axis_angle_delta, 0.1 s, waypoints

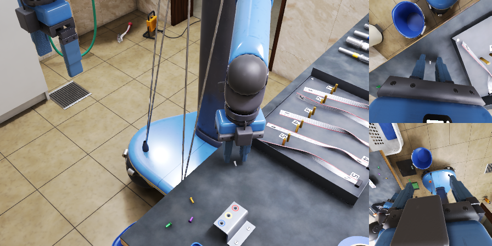R 528 65 246, 0 0 -100, 0 -100 0, 94. L 328 371 25, 0 0 -100, -75 66 0, 28. Camera 806 641 645, -54 -48 -70, -67 75 0

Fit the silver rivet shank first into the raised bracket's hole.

right position: 0.0 0.0 0.0
left position: -0.3 -0.6 -0.8; rotation: 0.00 0.01 1.00 6.6
